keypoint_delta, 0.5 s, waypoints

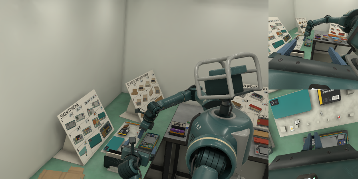R 86 873 1487, -31 94 10, 30 0 95, 10. L 72 682 1076, 27 10 96, 96 10 -28, 110. Base. Camera 936, 2 36 93, 100 -6 0

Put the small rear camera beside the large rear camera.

R520511479503501504501501496 L500500500 B500500500
